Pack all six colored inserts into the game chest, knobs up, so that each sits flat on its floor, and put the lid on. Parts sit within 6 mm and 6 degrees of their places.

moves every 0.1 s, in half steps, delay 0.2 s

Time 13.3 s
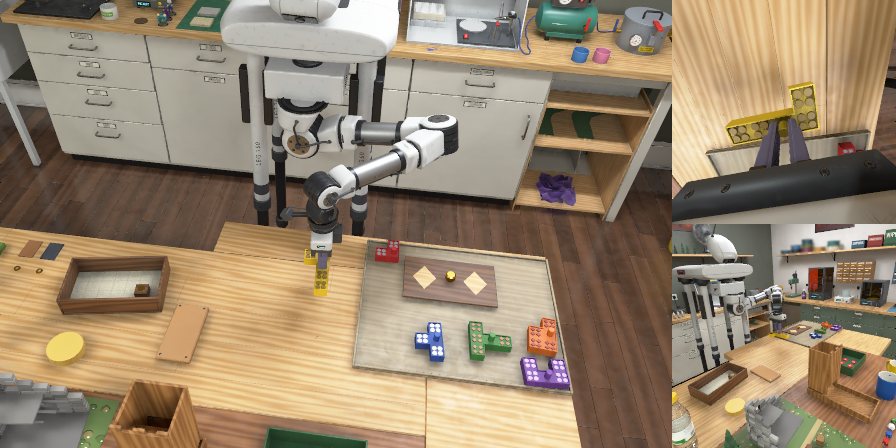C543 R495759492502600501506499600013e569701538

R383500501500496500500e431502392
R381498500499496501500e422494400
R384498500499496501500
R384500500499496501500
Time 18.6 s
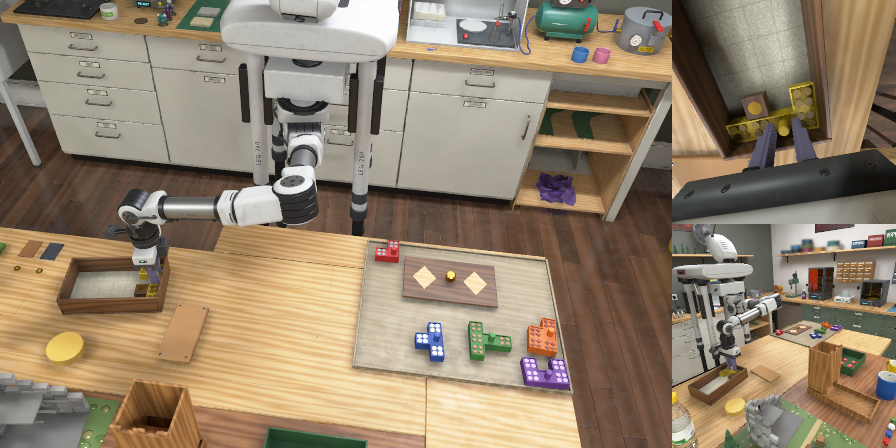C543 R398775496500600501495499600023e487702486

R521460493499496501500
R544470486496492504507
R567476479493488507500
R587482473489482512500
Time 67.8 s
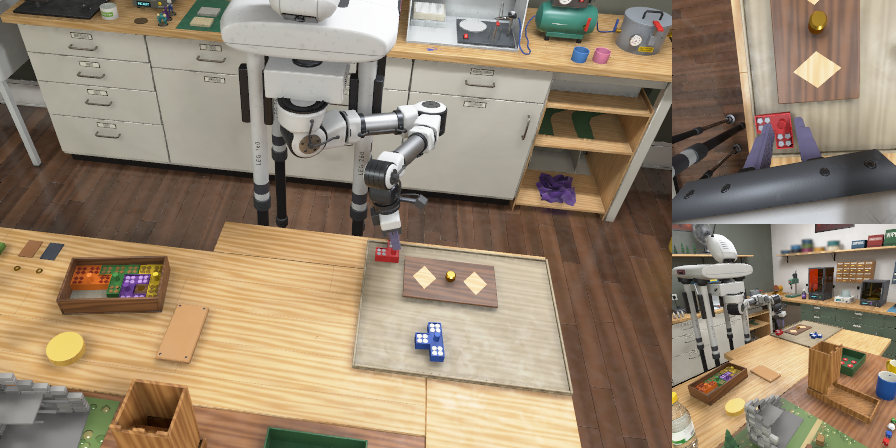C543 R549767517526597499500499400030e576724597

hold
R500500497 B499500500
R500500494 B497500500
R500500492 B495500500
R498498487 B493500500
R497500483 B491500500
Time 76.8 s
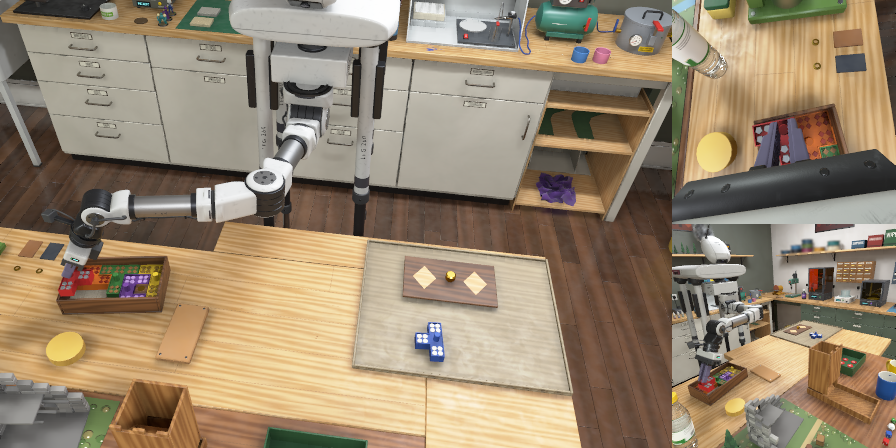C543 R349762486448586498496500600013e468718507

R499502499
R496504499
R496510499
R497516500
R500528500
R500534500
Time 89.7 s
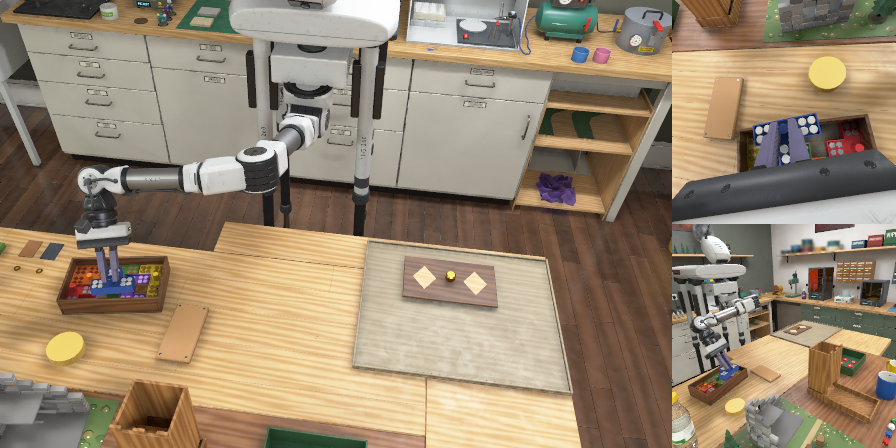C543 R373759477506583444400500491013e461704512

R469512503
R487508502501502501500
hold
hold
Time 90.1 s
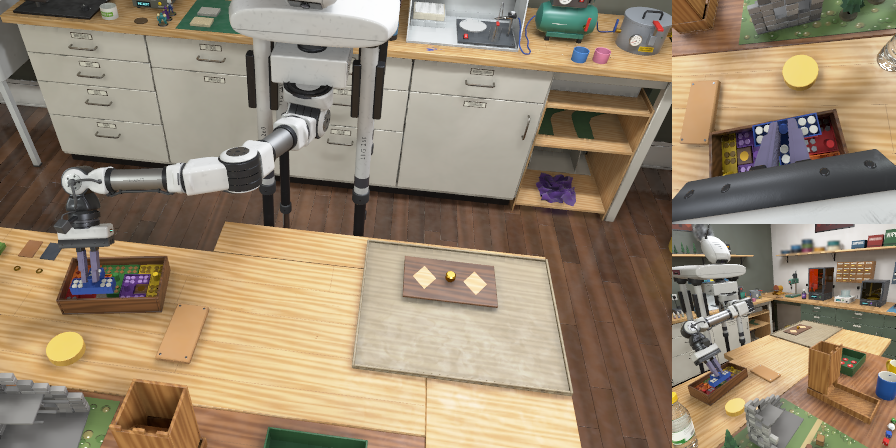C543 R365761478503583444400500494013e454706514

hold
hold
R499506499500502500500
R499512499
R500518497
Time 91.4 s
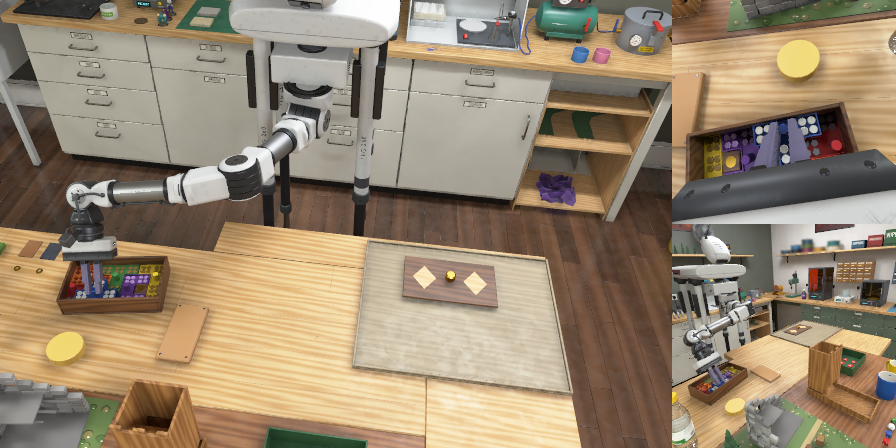C543 R365772478502583445400500495013e454712513

R499516501
R499508501
hold
R500502500
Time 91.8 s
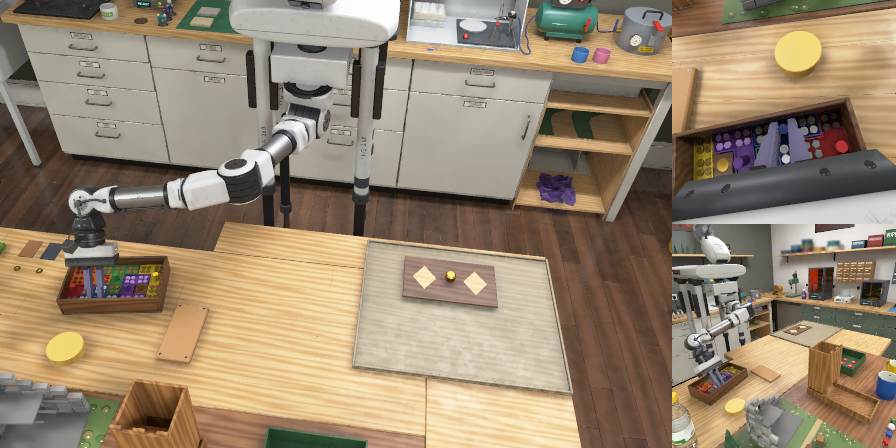C543 R365776478502583444400500495013e454714513

hold
hold
R500502500500502500510
hold
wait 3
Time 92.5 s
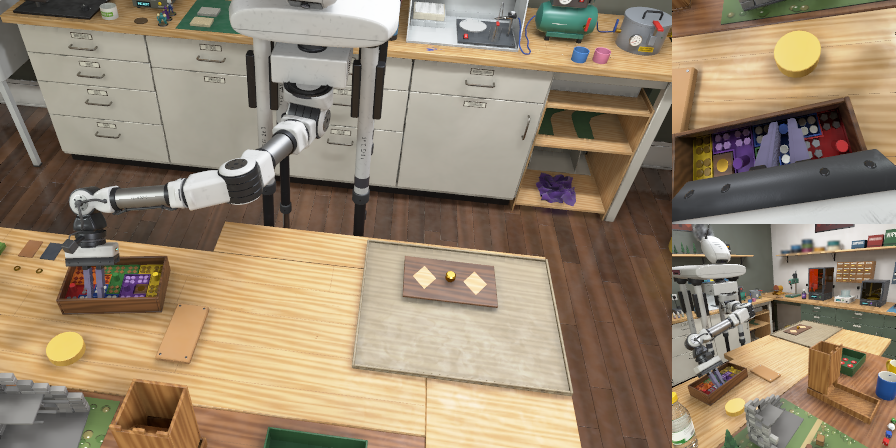C543 R365776478502583444400499496017e454714513

hold
R500492500
R500478500
R500466500
R503460500
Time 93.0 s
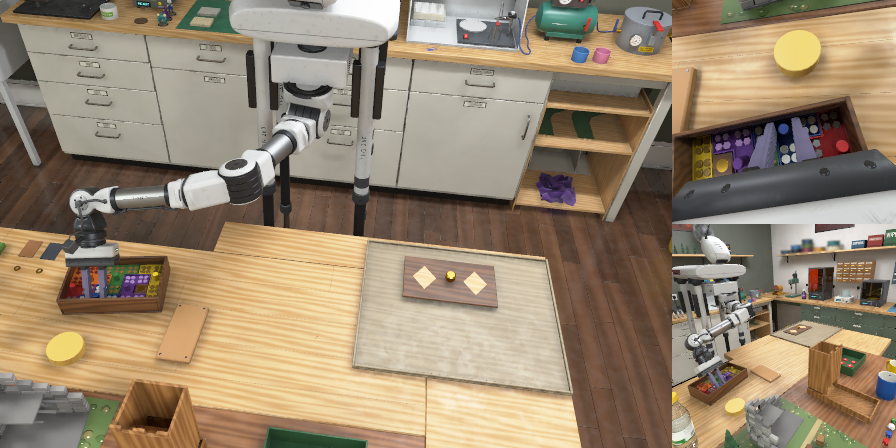C543 R365775478502583444400499496023e454713513

R516462501501498501500
R537466502501496504500
R562476504503494508523
R585482507506492511500
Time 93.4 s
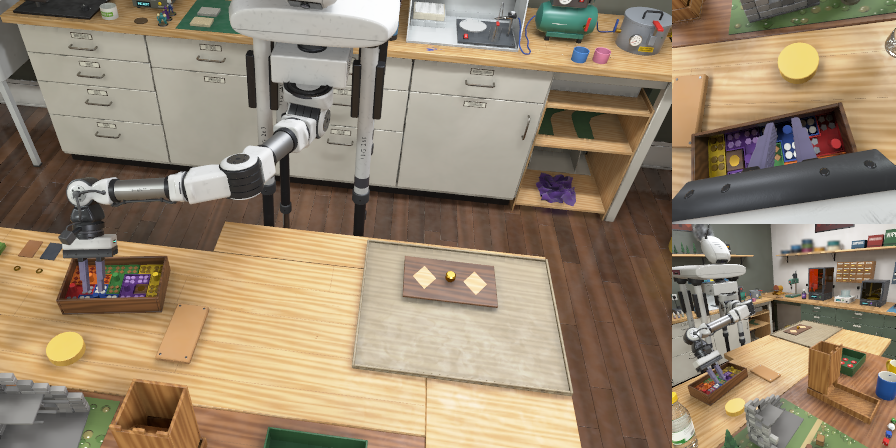C543 R367767478501583445400499495023e458708512

R599486509506490514500
R608492509507488515500
R611496509507488518500
R611498509507488518500
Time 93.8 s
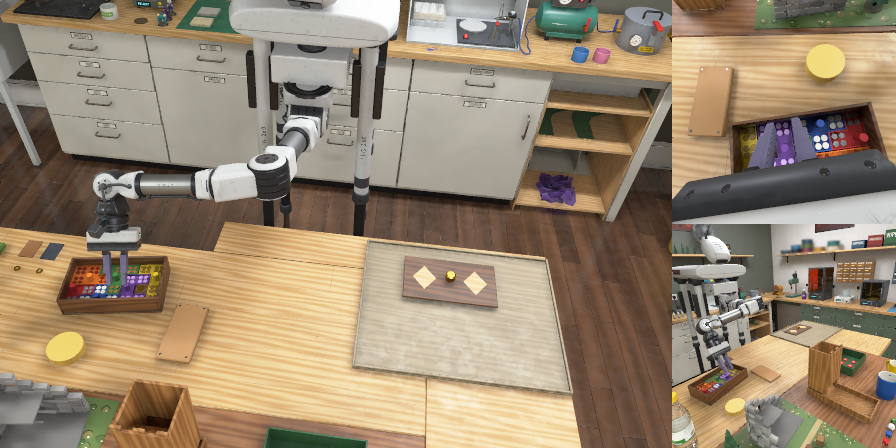C543 R385763480497585447401490490034e481705506

R611500509507486518500
R611500509509484517500
R612502510509484517500
R612502510507484515500
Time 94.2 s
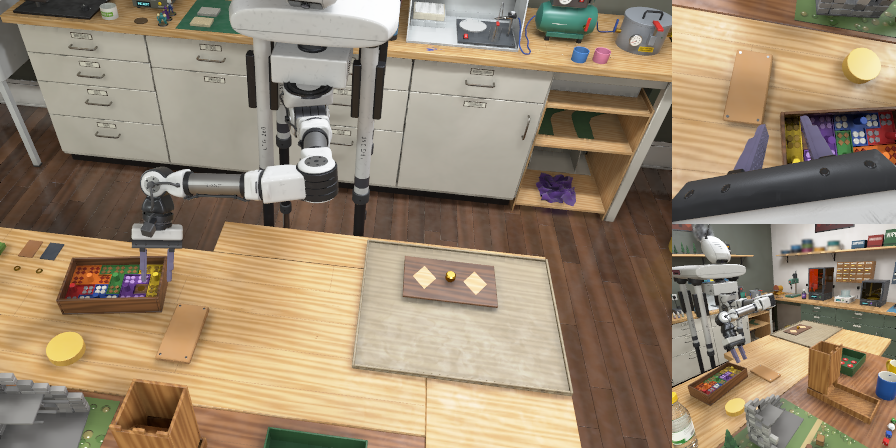C543 R406762481491586450404479481046e502706506

R612502510506482514500
R612502510506480514500
R613500509506480511500
R613500509504480510500
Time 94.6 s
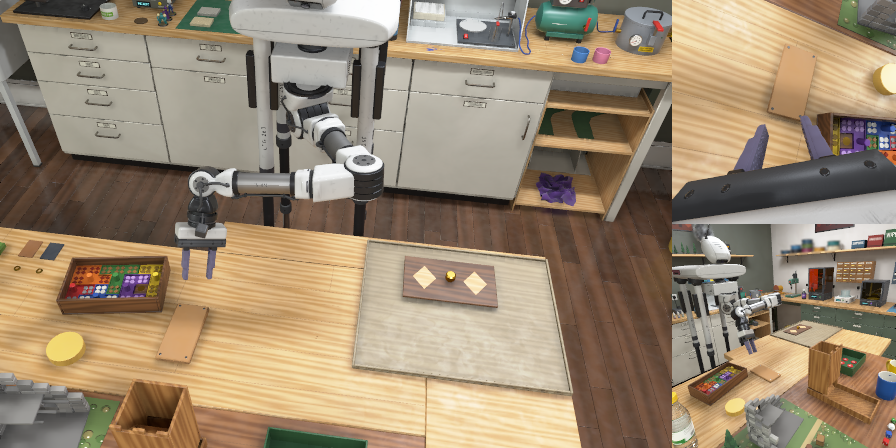C543 R432763483486587454411468467046e534710516

R613500509504478507500
R613500509503476506500
R615502510503476503500
R615502510503476500500
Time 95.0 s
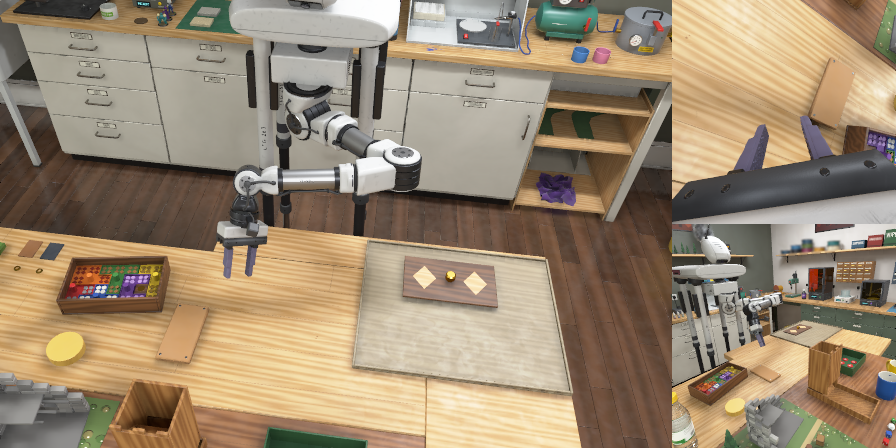C543 R456762485487588454420464453046e555713531

R615500510500474497500
R616500512501474496500
R618500510501474493500
R618500510503472491500
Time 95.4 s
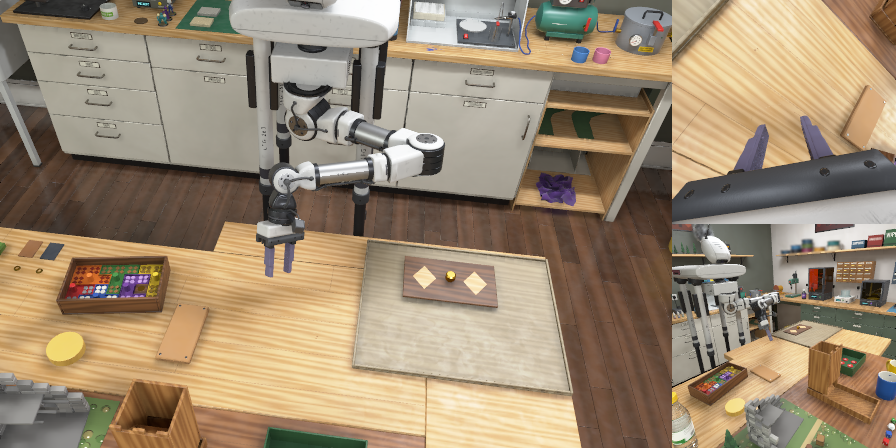C543 R480763487495588453430464439046e569714549

R619500512503472489500
R619500512504472487500
R620500510505472486500
R619500509505472486500
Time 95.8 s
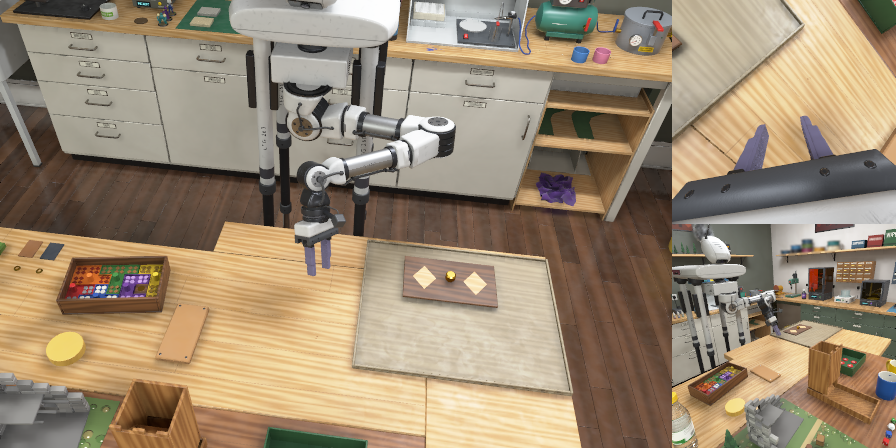C543 R505763489510589455441469426046e577712566

R618500510507472484500
R619500512508472483500
R618500513510474484500
R619498512511474486500
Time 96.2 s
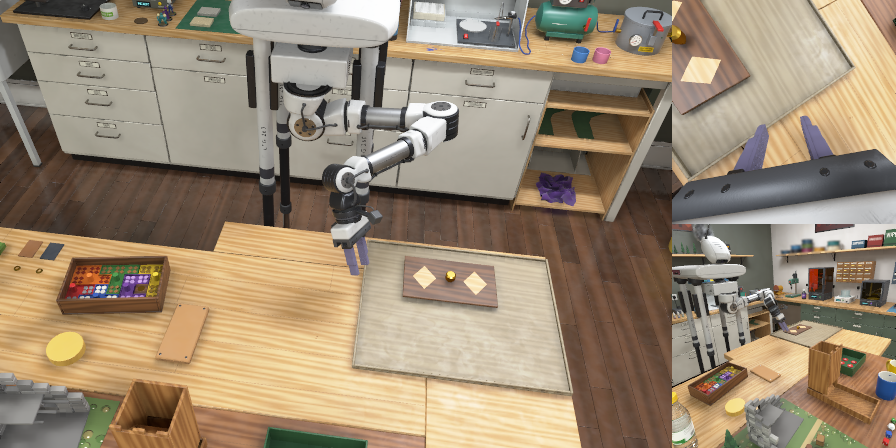C543 R530763491528589463455478414046e579709577

R618500510511476486500
R616502512511476486500
R615504510511478488500
R612506510513480490500
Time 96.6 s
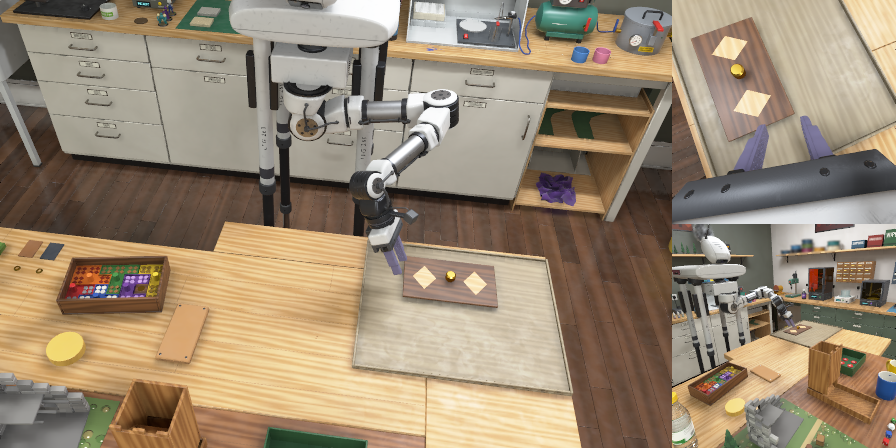C543 R555763493542587476469489406046e580705583

R602510509511484491500
R585514510507486493500
R562516507504490496500
R535518504
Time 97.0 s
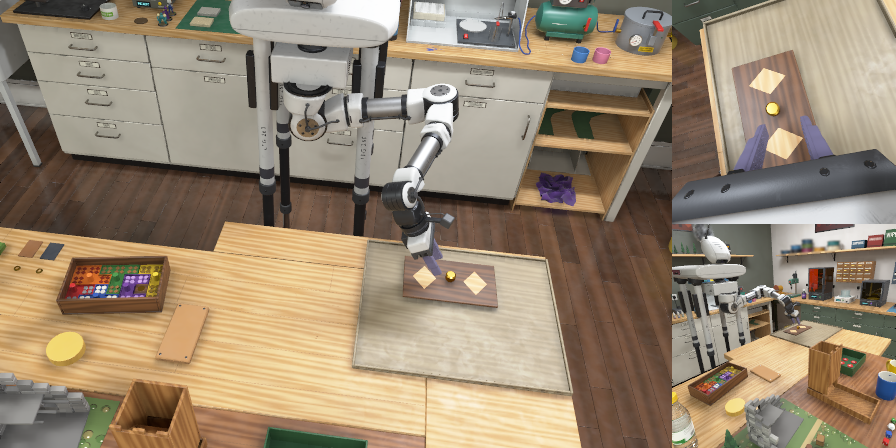C543 R578765495551586489482498402046e580705586

R516514501501498499500
hold
hold
R500500500
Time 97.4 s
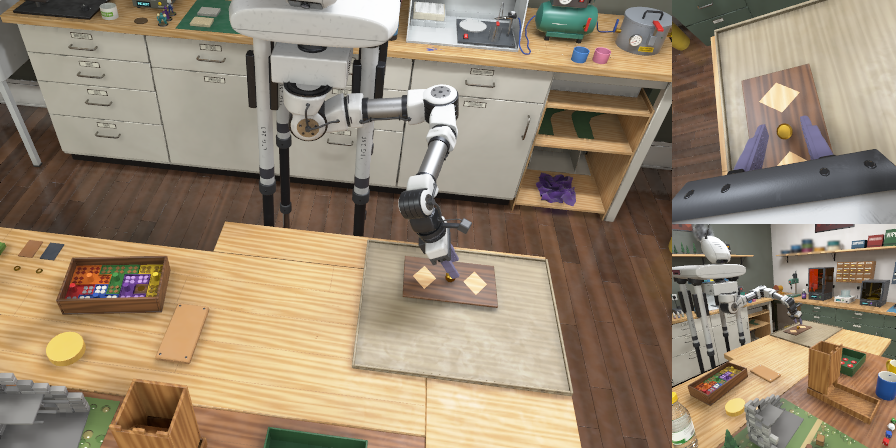C543 R585768495552585493486500401046e580706586

hold
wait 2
R499514501
R496526504
R496536504
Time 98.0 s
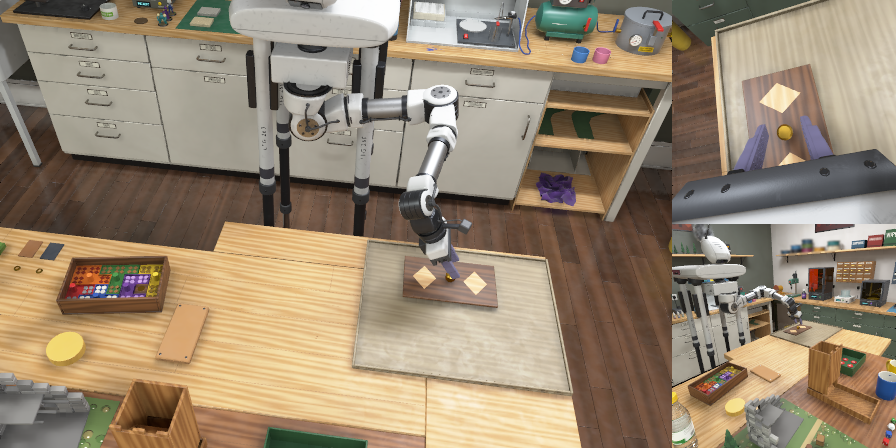C543 R585768495552585493486500401046e580706586

R497538506500502500500
R497536503
R499528501
R500514500
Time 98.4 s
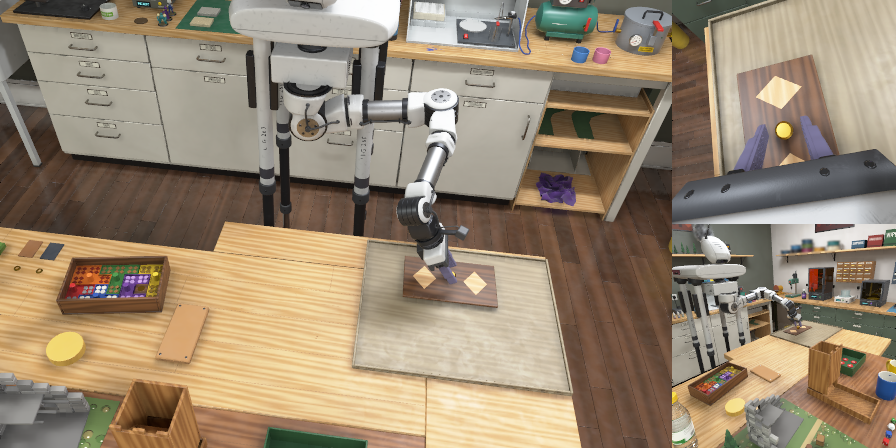C543 R584774496552585492485500401046e581709586

hold
R500500500
R500500500500500500460
R500500500500500500460
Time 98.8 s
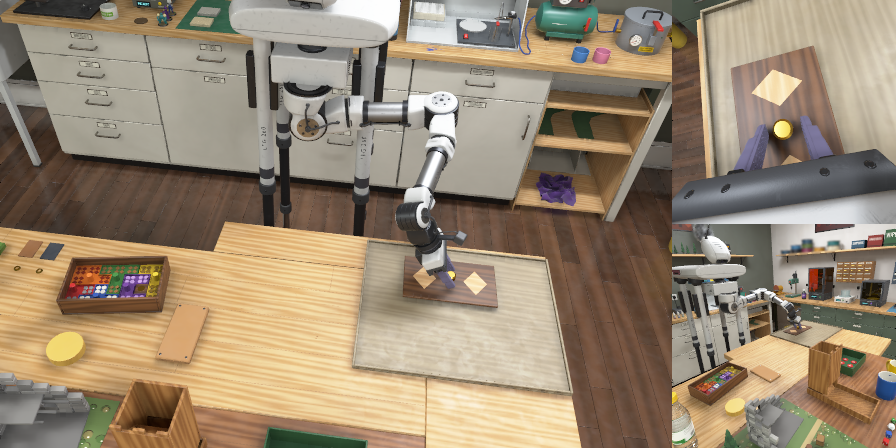C543 R584778496552585492485500401046e581711586

R500500500500500500460
R500500500500500500463
hold
hold
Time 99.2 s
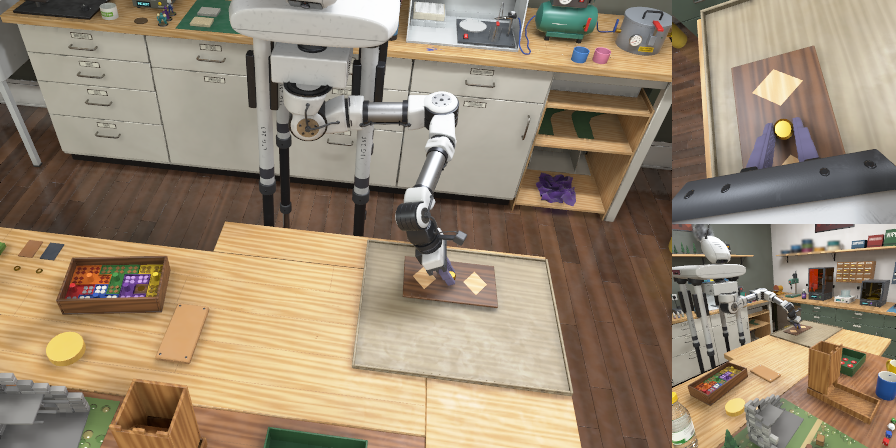C543 R584778496552585492485500401025e581711586

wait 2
R500486500
R500470500
R499454499
R491446497500502500500
R470446494500508500500
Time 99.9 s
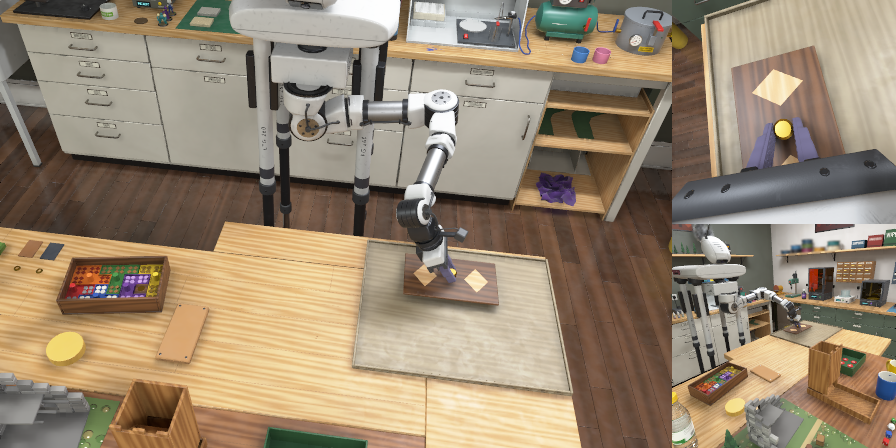C543 R584773496552585492485500401025e580708586

R447452491500514500500
R419464486499522499500
R402472484499528499500
R392482482500534500500
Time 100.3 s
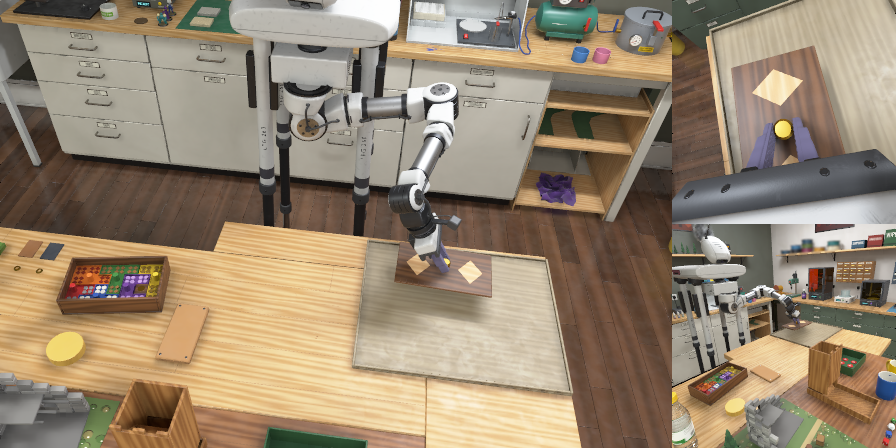C543 R573763495551585487475500403025e579703585

R389488482501536501500
R386494482501540501500
R385496484500542500500
R385498487500546500500
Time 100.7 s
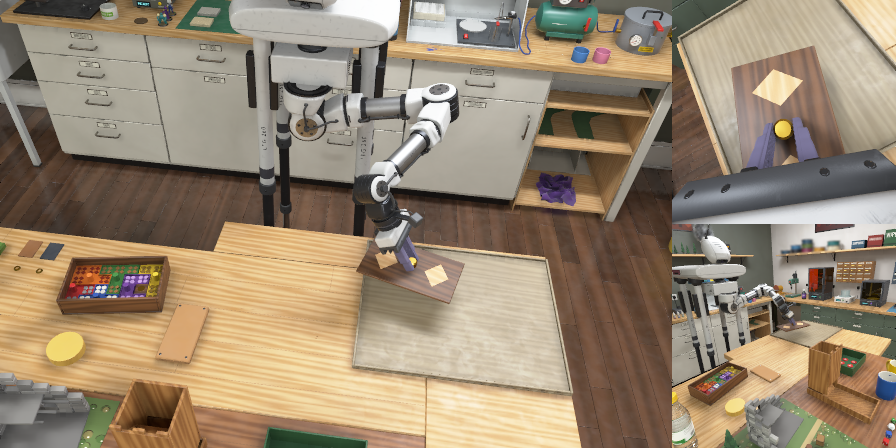C543 R550761491546585474451500413025e578701578

R385498487499548501500
R385498487499550501500
R382498487500550500500
R381500488500552500500
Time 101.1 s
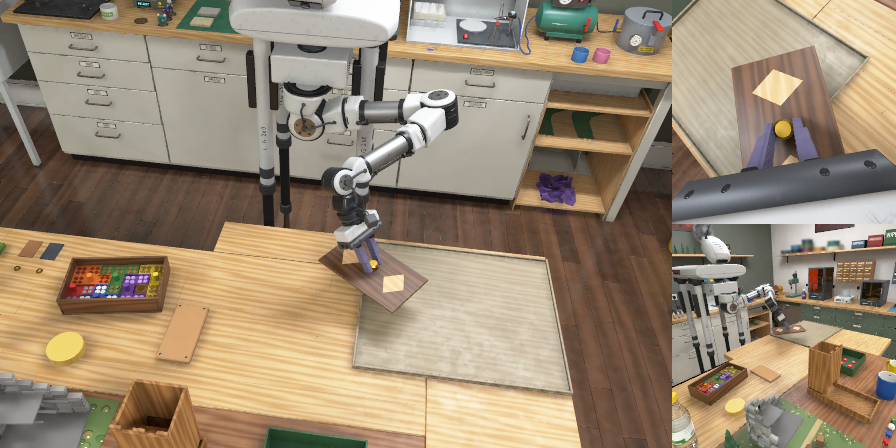C543 R526761489534585460424499435025e576701570

R382500490500554500500
R382498492500556500500
R381498491501556501500
R380500493501556501500
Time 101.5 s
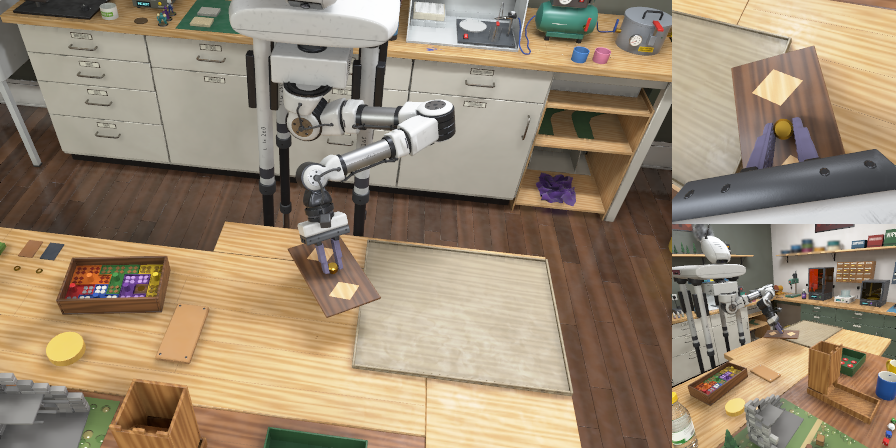C543 R501761487517585450405500469025e571702558

R381500494499556501500
R380498495499558501500e466504443
R380498495500558500500
R381498497500558500500
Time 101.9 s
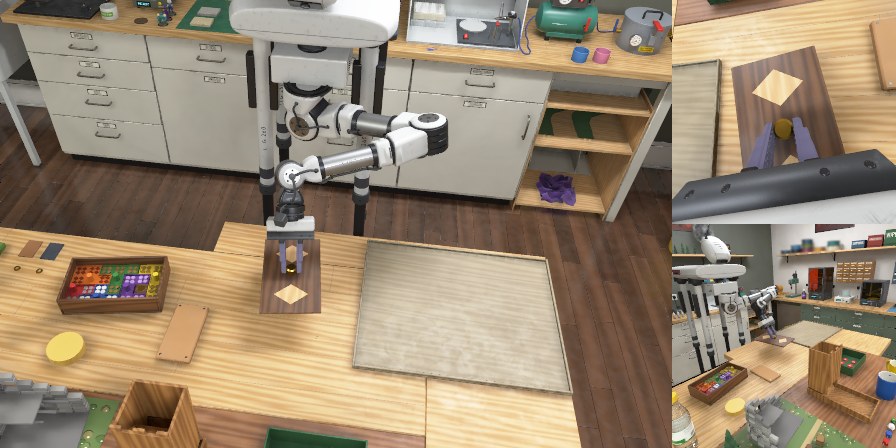C543 R476761486495585447400500510025e565703545

R383500498501556501500
R381498500500556503500
R381498500499554501500
R383500501500552500500
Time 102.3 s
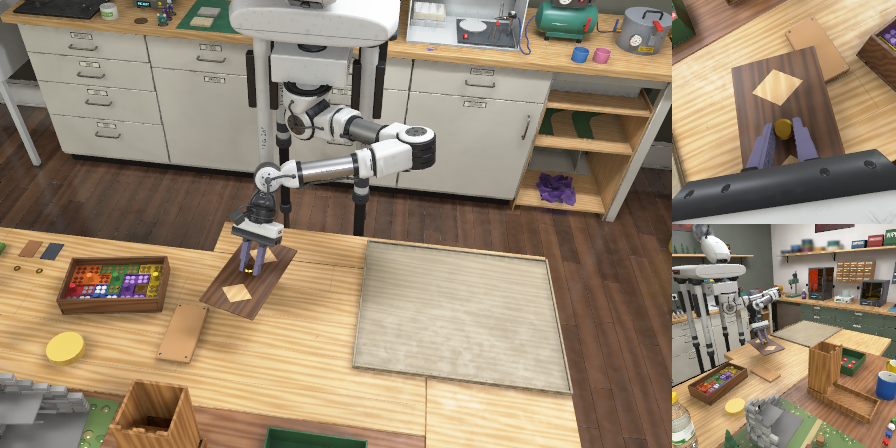C543 R451761486474585454413500549025e555705532

R383500501500552500500
R384498502499550501500
R386498504499548501500
R386498504501546501500
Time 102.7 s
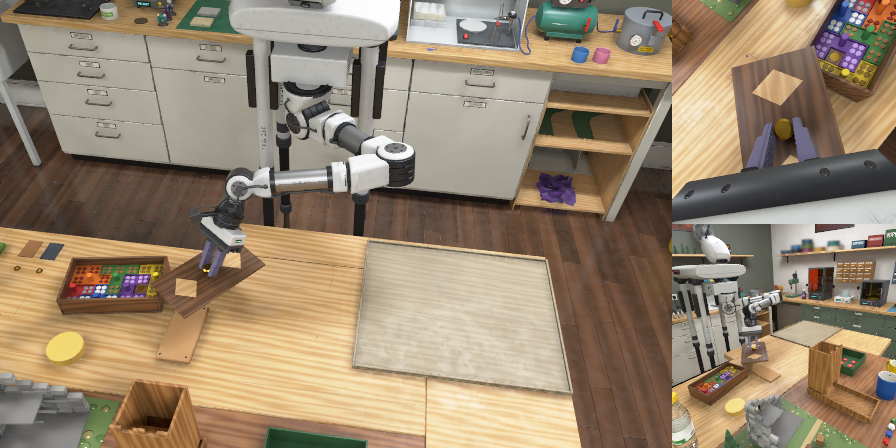C543 R426761487459585467438500578025e540708520

R386500504501544501500
R387500505500542500500
R387500508499540501500
R388500509499536501500
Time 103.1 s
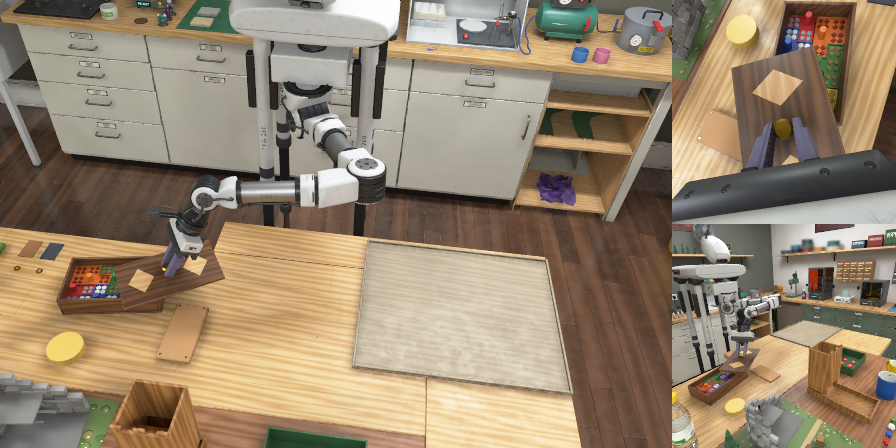C543 R402761488450585483466500594025e521712510

R394504509500532500500
R410506507500526500500
R428508506499520501500
R452508504500512503500
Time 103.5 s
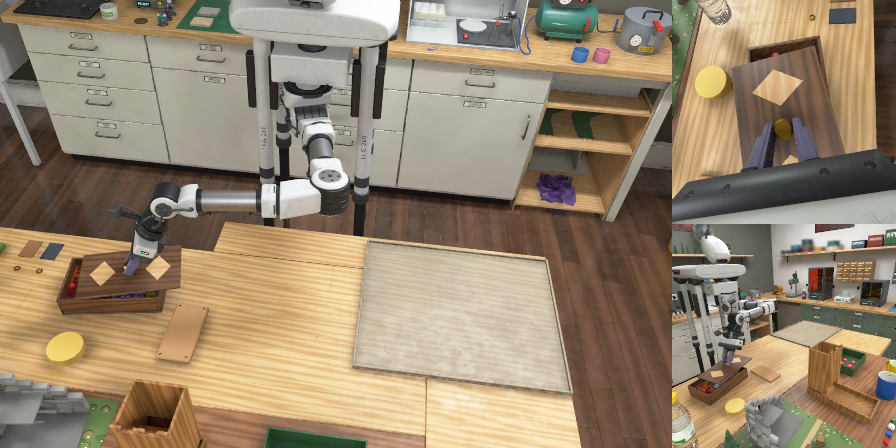C543 R380762490448585495490500599025e501715505

R472508503501506501500
R489506500500502500500
hold
hold
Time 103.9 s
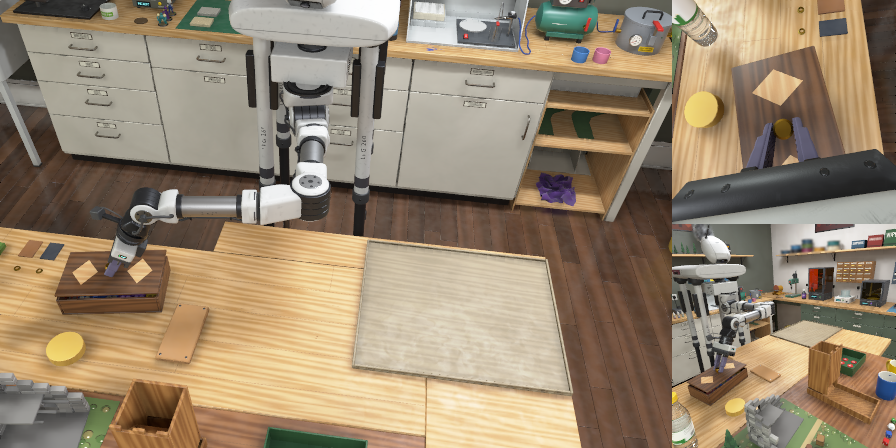C543 R372764491447585498496500600025e494718504

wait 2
R500500500
R500502500499500501500
R500506500
R501510499
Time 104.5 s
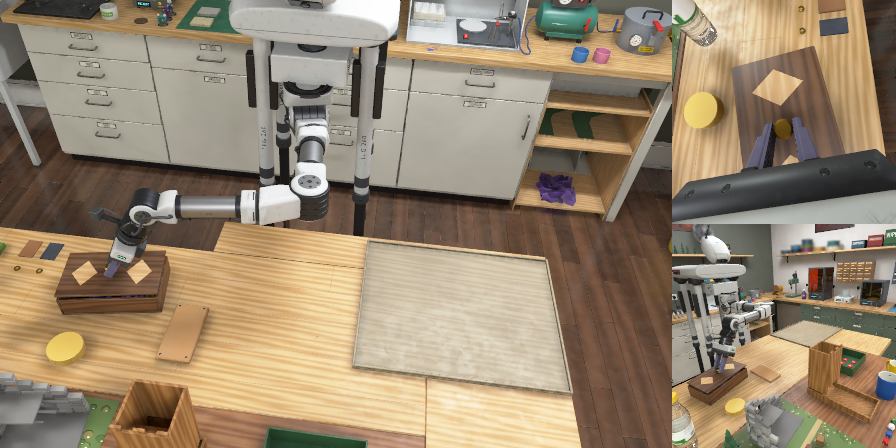C543 R372764491447584498496500600025e494718504

R500512500
R501512501
hold
hold
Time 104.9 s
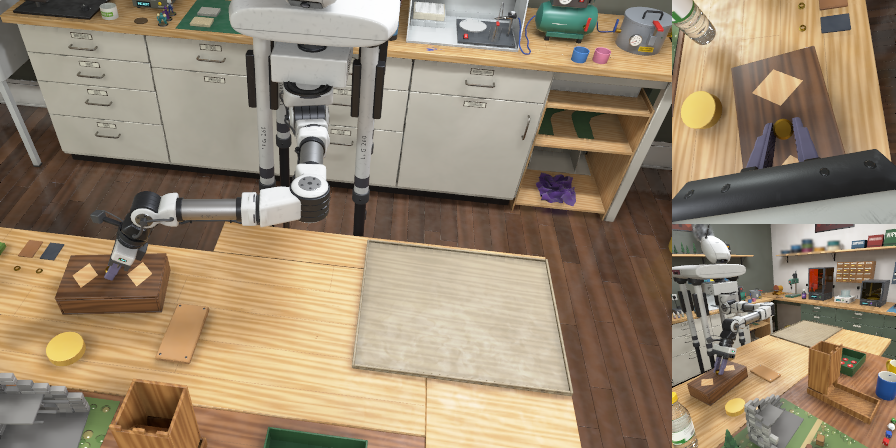C543 R372767491446584498496500600025e494719504

R500500500
hold
hold
R500502500500500500515
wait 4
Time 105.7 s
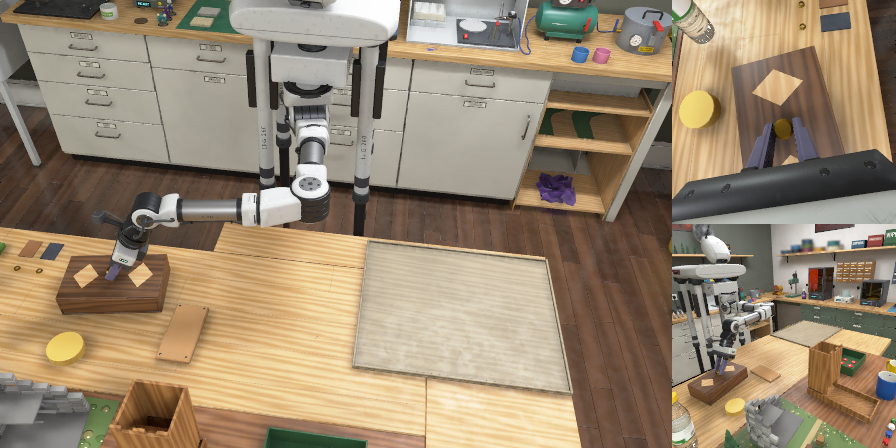C543 R373767491446584497496501600038e494719504

hold
R500494500500500500510
R500482500
R500466500
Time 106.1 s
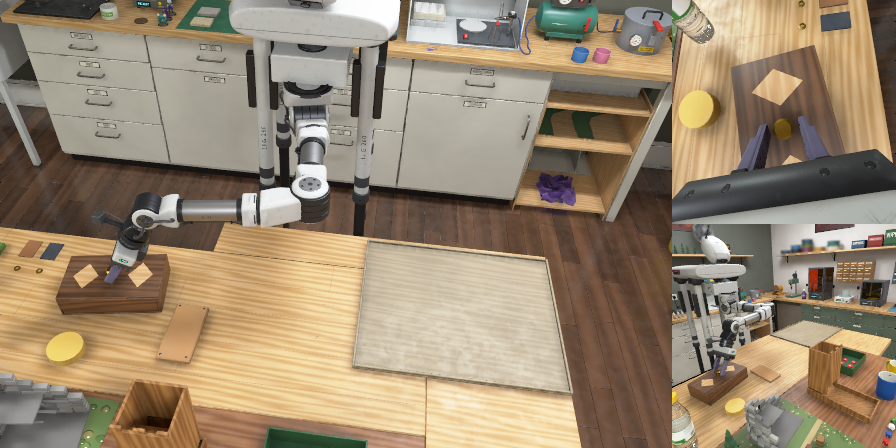C543 R373767491446584497496501600050e494719504

R501452501
R507440507
R519432518
R527438523
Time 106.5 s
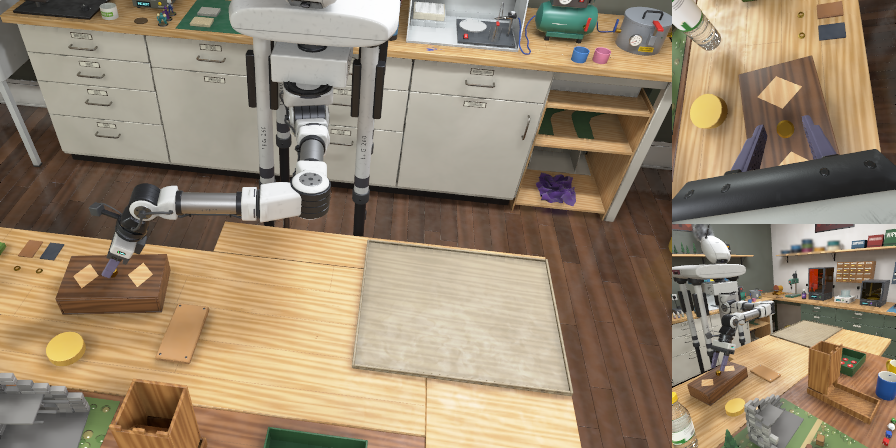C543 R373758492446584497496501600050e495714505

R529448525
R523462522
R516476515
R509486508
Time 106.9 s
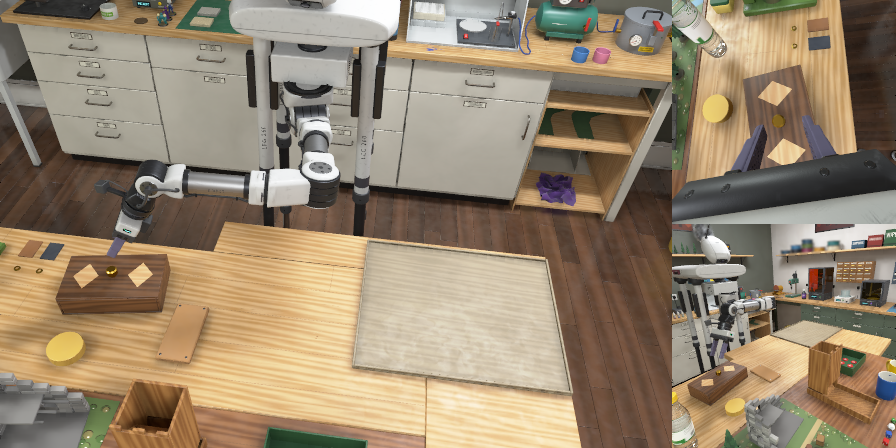C543 R379746496446584497496501600050e500708506

hold
hold
hold
hold
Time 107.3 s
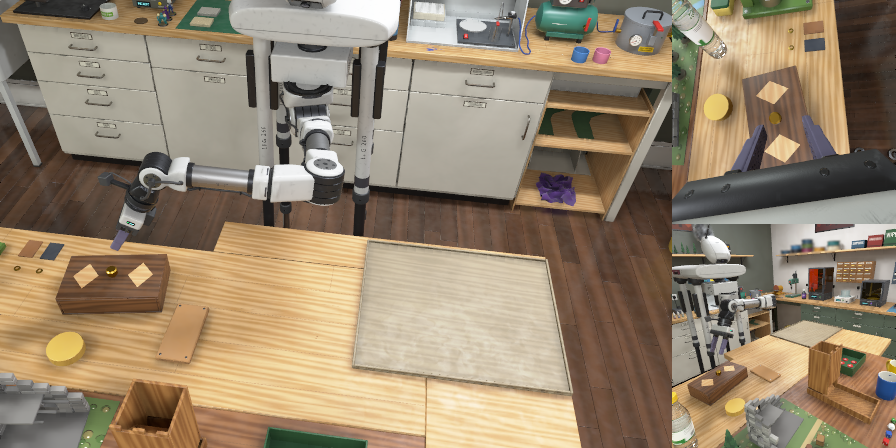C543 R380745497446584497496501600050e501707506

hold
hold
hold
hold
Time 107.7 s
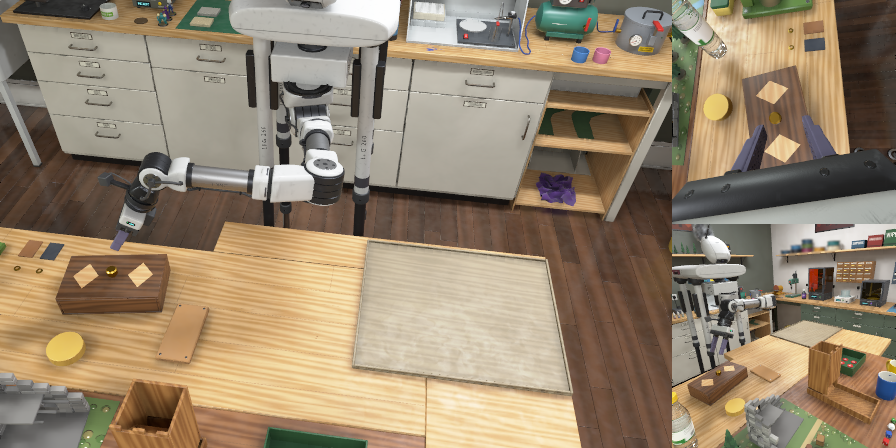C543 R380745497446584497496501600050e501707506

hold
hold
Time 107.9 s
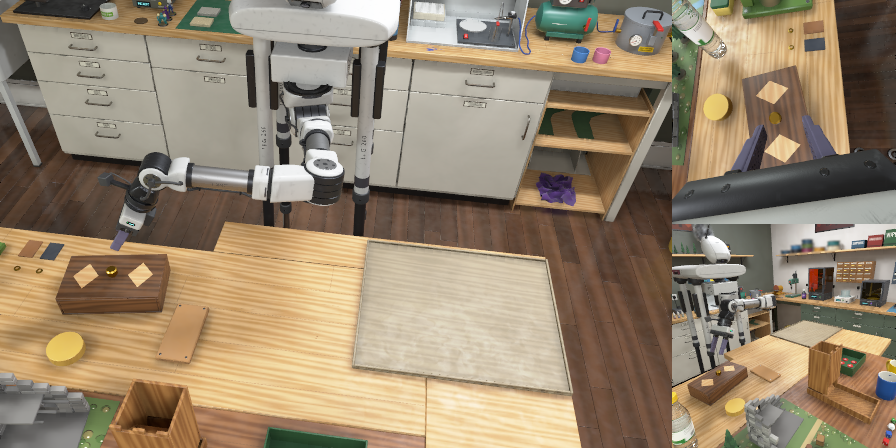C543 R380745497446584497496501600050e501707506

hold
hold
hold
hold
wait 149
done
